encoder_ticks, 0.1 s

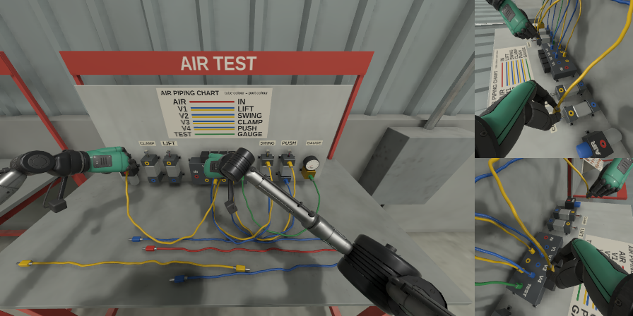R joints 50 12 -51 100 18 -69 -37, 569 51 1037, 73 -25 -63, 23 97 -11, 1, tips 16 35 124, 16 58 125, 7 45 63, -10 43 56, -22 42 51. L joints 15 61 1 102 84 -50 -91, 569 384 1068, 79 21 -57, -24 97 4, 1, tips 15 -36 124, 16 -59 125, 7 -45 63, -10 -43 56, -22 -42 51. Torso joints 318. Base. Head 0 30. Camera 115 0 1394, 84 0 -54, 0 -100 0
2617,2185,1463,3181,2255,1258,1628,1,16,35,124,16,58,125,7,45,63,-10,43,56,-22,42,51,2219,2740,2059,3208,3002,1479,1013,1,15,-36,124,16,-59,125,7,-45,63,-10,-43,56,-22,-42,51,318,0,0,2048,2047,2387

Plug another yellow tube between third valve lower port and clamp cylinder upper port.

2607,2206,1455,3079,2369,1431,1507,0,19,55,117,19,39,118,7,45,63,-11,43,56,-21,42,51,2384,2677,1965,3034,3110,1367,837,0,17,-54,117,20,-40,117,7,-45,63,-11,-42,56,-21,-41,51,317,0,0,2048,2049,2386
